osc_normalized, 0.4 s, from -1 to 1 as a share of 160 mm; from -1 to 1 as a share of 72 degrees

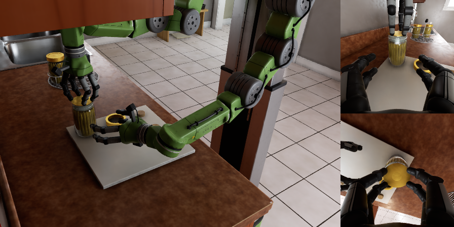R 614 -167 1051, -1 0 -100, 33 -94 0, 41, tips 19 -28 146, 18 29 146, -18 29 146, -18 -31 147. L 585 -50 995, 22 -95 -21, -97 -22 0, 94, tips 18 55 146, 18 -55 147, -18 -55 147, -18 55 147. Base. Camera 985 682 1555, -57 -63 -53, -76 65 4

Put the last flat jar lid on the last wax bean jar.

[-0.007, -0.001, -0.008, 0.000, 0.000, 0.000, 0.58, 0.000, 0.000, 0.000, 0.000, 0.000, 0.000, 0.000, 0.000, 0.000, 0.000, 0.000, 0.000, -0.004, -0.001, 0.002, 0.000, 0.000, 0.000, -0.49, 0.000, 0.000, 0.000, 0.000, 0.000, 0.000, 0.000, 0.000, 0.000, 0.000, 0.000, 0.000, 0.000, 0.000, 0.000]
